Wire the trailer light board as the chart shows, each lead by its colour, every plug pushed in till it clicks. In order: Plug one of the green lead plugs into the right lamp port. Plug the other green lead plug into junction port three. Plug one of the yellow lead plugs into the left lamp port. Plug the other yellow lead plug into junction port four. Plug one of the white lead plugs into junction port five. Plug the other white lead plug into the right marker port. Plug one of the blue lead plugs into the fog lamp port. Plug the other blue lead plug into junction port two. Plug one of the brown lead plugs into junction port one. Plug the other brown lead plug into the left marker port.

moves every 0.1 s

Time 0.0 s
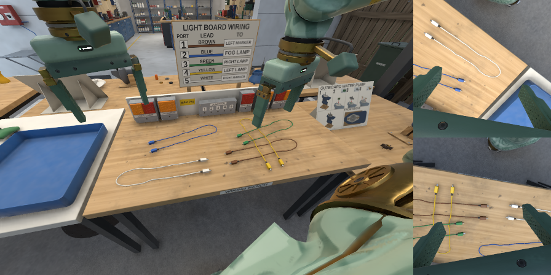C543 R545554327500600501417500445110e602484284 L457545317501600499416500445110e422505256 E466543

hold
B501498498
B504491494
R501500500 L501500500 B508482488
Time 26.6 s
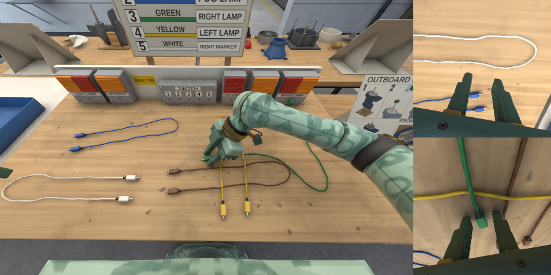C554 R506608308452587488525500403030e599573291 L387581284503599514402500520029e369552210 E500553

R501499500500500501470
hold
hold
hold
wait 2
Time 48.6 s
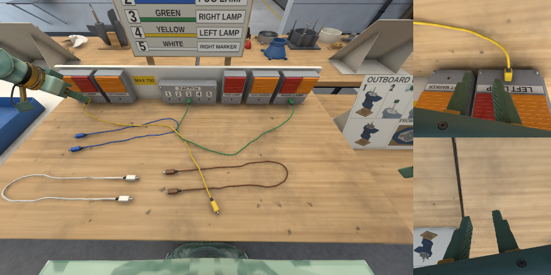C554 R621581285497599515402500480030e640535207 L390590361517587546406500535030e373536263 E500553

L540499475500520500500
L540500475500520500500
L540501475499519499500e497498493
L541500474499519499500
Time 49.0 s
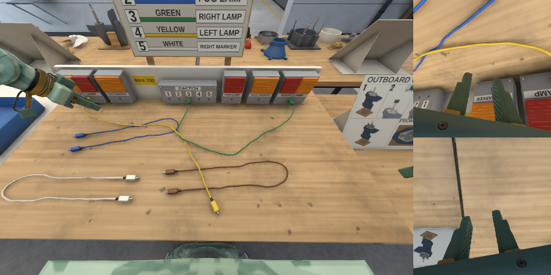C554 R621581284497599515402500480030e640535207 L408590349530587539422500562030e371536258 E500553

L541500474500520499500
L541500474500520500500
L540500474499519500500
L540501474499520500500
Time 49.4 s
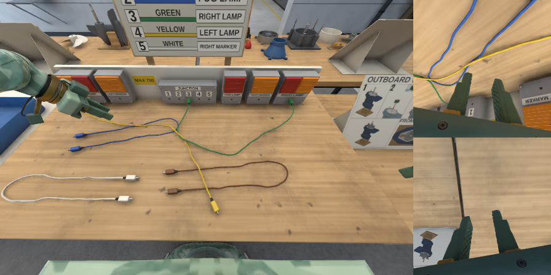C554 R621581284497599515402500480030e640535207 L423590340539587531439499579030e371536257 E500553

L540501474499520499500
L540500474500519499500
L539500473500519500500
L539500473499519500500e504496510
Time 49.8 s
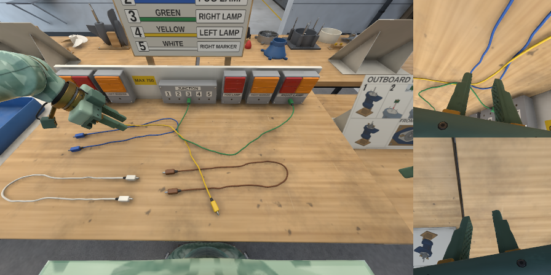C554 R621581284497599515402500480030e640535207 L441590327546587517466499594030e372536259 E500553

L539500474499520500500e507495515
L538500474500520500500e508496516
L538500474500519499500e509498517
L538500474500519499500e511499520
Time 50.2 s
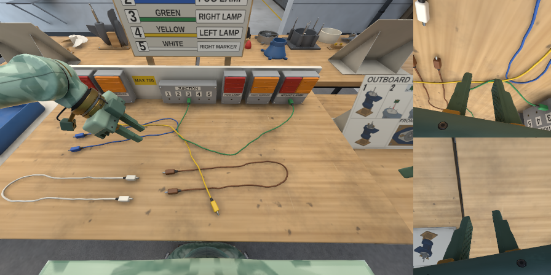C554 R621581285497599515402500480030e640535207 L457590316549587503494500600030e375535266 E500553

L538500474499519500500e512498522
L537500474499519500500e517497525
L537499473500519500500
L537500473500519500500
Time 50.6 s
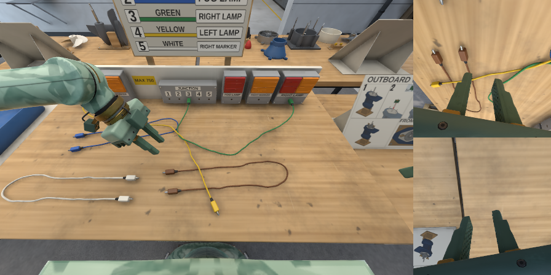C554 R621581284497599515402500480030e640535207 L473590305548587490521500598030e382533276 E500553

L537500474500519499500
L537500475500519499500
L536500474500519500500
L536500473500519500500
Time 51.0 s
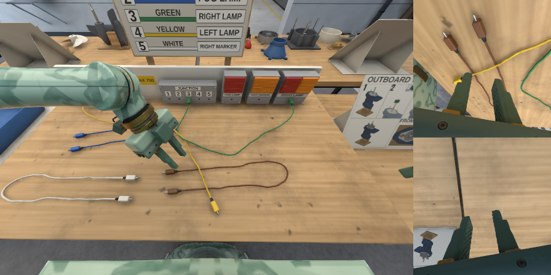C554 R621581284497599515402500480030e640535207 L488590294543587476548500588030e393533288 E500553

L536500474500518500500e537497527
L535500476500518499500e540498525
L532501478500519499500
L527503480499519500500
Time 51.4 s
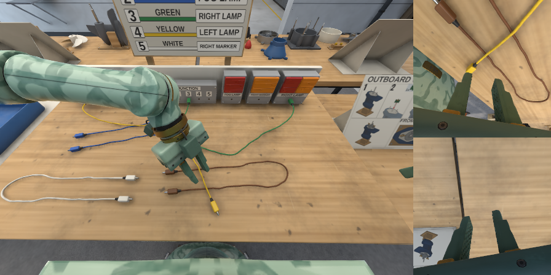C554 R621581284497599515402500480030e640535207 L502591284535587465570500572030e409533299 E500553

L520506483500519500500
L515509487500518500500
L508511492500517499500
L504511496500516500500
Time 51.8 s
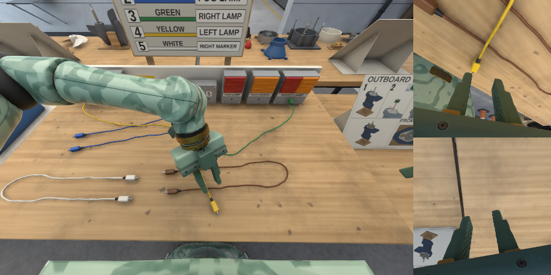C554 R621581284497599515402500480030e639535207 L508595280525587457586500551030e421536304 E500553

L500509498500512500500
L499507499500508500500
hold
hold
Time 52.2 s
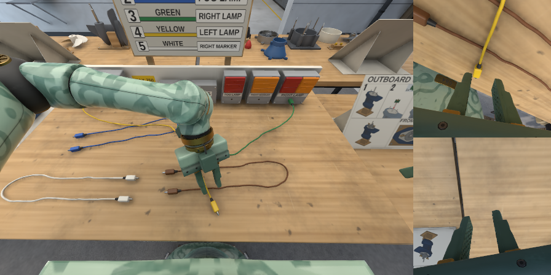C554 R621581284497599515402500480030e640535206 L508597279521587455591500542030e424539305 E500553

hold
L502506492500501500500
L503513484
L504518480
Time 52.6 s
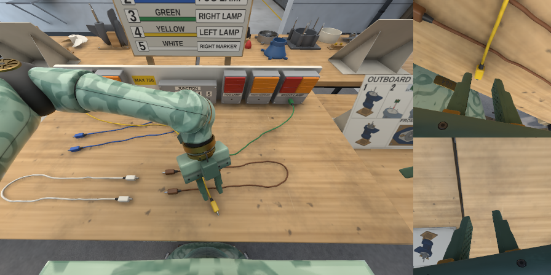C554 R621581284497599515402500480030e640535206 L509601275520587454591500541030e426541305 E500553

L504519481
L504518485
L503515490
L502509495
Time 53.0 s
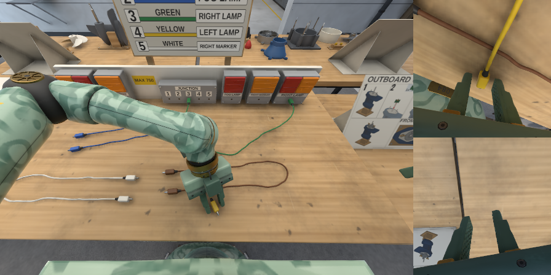C554 R621581284497599515402500480030e640535206 L510608270520587454591500541030e428546305 E500553

hold
hold
L500499500501500500470
hold
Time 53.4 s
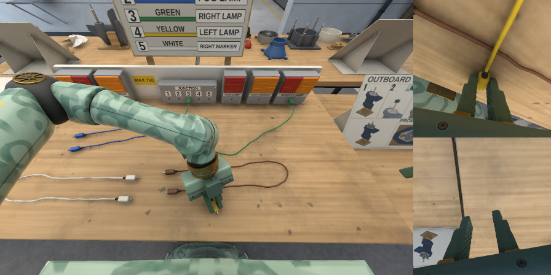C554 R621581284497599515402500480030e640535207 L510608270521587455591500541015e429547305 E500553

hold
hold
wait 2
L499491503500497500500
L499482507500493500500
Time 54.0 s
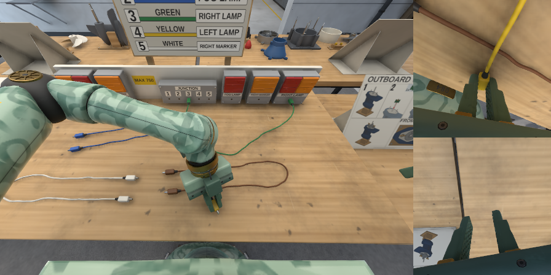C554 R621581284497599515402500480030e640535206 L510606271522587456590500544013e428546305 E500553

L500473512500489500500
L500469516500485500500e485475497
L499471519499482499500e483476495
L498478521499482499500
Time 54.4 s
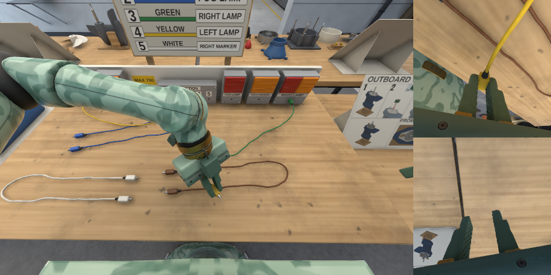C554 R621581284497599515402500480030e640535207 L510594278532587461578500563013e422536304 E500553

L498487523500482500500
L499493524500481500500
L499496524500481500500
L498497524501481500500
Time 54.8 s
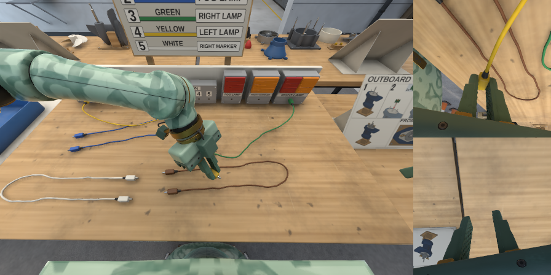C554 R621580284497599515402500480030e640535206 L510591288540587471558500581013e416533302 E500553

L497498525501482500500
L497498525500482500500
L497498525500481500500
L497498525501481500500
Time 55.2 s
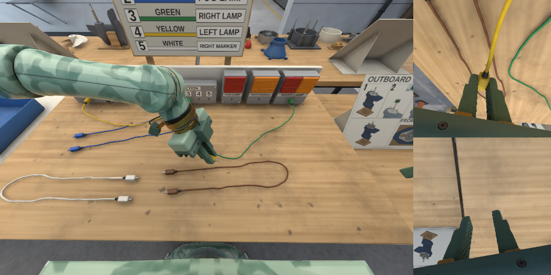C554 R621580284497599515402500480030e640535206 L509591299547587483534500594013e412531300 E500553

L498498524501481499500
L498497524500481499500
L497497525500482500500
L496497525500482500500e498489497
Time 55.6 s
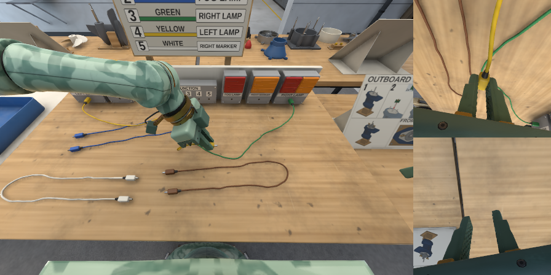C554 R621580284497599515402500480030e640535206 L508590309550587496508500600013e410529299 E500553

L496498525501481500500
L496498524501481500500
L496498524500481500500
L496497525500481500500
